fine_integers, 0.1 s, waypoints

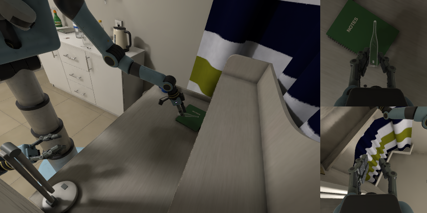R 301 -93 176, 65 68 33, -75 50 44, 30. L 610 450 56, 48 20 -86, 38 -93 0, 22. Camera 719 -240 644, -28 72 -63, 89 45 12
30084,-9304,17566,-2109,12940,11147,3001,61036,44965,5599,-28736,-5665,-8019,2245

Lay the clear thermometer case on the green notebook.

30139,-9217,17578,-2156,12927,11118,3000,62465,45284,4022,-28789,-5494,-8043,0
